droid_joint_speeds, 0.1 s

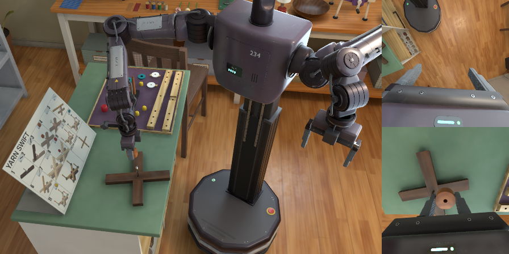R joints 81 62 -103 103 -70 -9 7, 426 -300 938, -1 0 -100, -84 -55 1, 43. L joints 15 140 3 124 -74 51 126, 331 360 1291, 0 0 -100, 0 100 0, 110. Torso joints 853. Base. Camera 1098 418 2084, -58 -38 -72, -56 83 1

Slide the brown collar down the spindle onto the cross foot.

[-0.04, -0.46, 0.11, -0.26, -0.11, 0.02, 0.56, 0.70, 0.00, 0.00, 0.00, 0.00, 0.00, 0.00, 0.00, 0.00, 0.000, 0.000, 0.000, 0.00]
